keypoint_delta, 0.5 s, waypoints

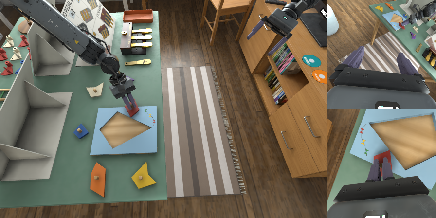R -162 670 400, 28 87 -40, -82 0 -57, 13. L 376 467 557, -66 58 -49, -68 -16 72, 94. Camera 1494, -2 87 49, 100 2 0

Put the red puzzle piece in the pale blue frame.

R485464485492500494513500508 L500500500
